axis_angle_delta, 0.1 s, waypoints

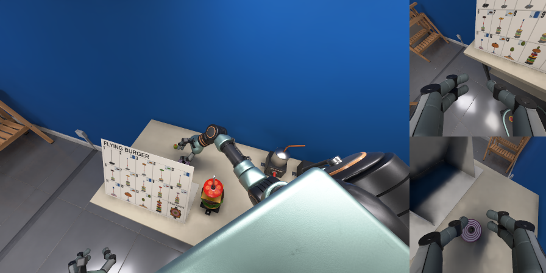R 574 -170 978, 40 58 -71, 91 -32 25, 33, tips 0 -26 146, 12 24 146, -12 24 147. L 321 240 1046, 73 0 -69, -26 -93 -27, 32, tips 0 25 146, 12 -24 147, -12 -24 147. Base. Head -30 52. Camera 117 -38 1700, 53 -31 -79, -50 -87 0

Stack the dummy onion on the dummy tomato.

right position: 0.0 0.0 -4.9; rotation: 0.06 0.25 -0.97 0.3; gripper: 3.2; thumb: 0.0 0.0 0.0; index: 0.0 -0.1 0.0; middle: 0.0 0.0 0.0
left position: 0.0 0.0 0.0; rotation: 0.52 -0.85 0.00 0.3; gripper: 3.2; thumb: 0.0 0.0 0.0; index: 0.0 0.0 0.0; middle: 0.0 0.0 0.0
base: -0.1 0.0 0.0
head: -0.3 0.0
